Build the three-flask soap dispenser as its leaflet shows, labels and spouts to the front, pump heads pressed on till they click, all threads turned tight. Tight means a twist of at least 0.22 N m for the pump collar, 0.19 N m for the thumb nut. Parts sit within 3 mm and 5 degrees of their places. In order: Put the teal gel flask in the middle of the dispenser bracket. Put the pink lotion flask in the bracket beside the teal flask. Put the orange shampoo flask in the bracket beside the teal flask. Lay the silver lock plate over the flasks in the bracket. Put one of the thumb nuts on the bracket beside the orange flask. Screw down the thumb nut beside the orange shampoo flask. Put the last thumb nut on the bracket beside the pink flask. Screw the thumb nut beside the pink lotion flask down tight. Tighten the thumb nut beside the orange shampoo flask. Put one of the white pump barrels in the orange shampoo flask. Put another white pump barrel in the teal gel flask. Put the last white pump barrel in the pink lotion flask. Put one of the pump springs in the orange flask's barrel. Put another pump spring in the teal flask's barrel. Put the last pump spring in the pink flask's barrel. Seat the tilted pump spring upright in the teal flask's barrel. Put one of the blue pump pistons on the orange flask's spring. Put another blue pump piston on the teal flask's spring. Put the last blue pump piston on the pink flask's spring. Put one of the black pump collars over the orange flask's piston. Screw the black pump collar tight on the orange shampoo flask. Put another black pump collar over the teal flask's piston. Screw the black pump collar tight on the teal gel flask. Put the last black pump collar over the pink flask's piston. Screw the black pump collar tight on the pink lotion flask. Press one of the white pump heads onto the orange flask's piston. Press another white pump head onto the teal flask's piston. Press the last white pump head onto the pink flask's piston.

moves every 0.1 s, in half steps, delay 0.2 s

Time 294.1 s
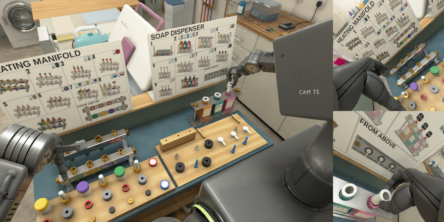C544 R581653457497600500480499598022t513521604i519556605m506556605r492536547l482535543e635586380 L435616325500600500545500411081t513510603i518411604m503410605r489410602l476412586e433595233

R500528498
R502530498
R502530498
R502530498
R500526498
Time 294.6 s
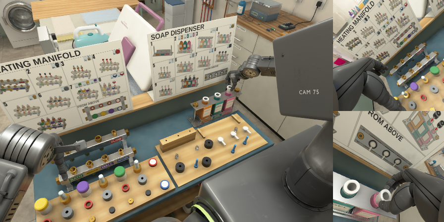C544 R580659457497600500480499598022t513521604i519556605m506556605r492536547l482535543e633589381 L435616325500600500545500411081t513510603i518411604m503410605r489410602l476412586e433595233

R500518498
hold
hold
hold
Rt501508498i500496499m500497499
Rt500499500i500499500m500499500
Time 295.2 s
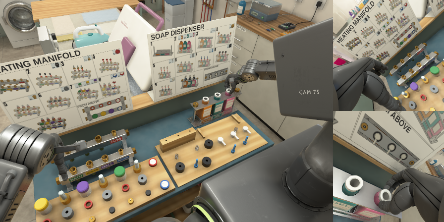C544 R580663457497600500480499598022t513521604i519556605m506556605r492536547l482535543e632590382 L435616325500600500545500411081t513510603i518411604m503410605r489410602l476412586e433595233

Ri500501500m500501500
Rt500499500i500502500m500502500
Rt500499500i500503500m500503500
Rt500498500i500503500m500503500
Rt500496500i500505500m500505500r500500502l500500502
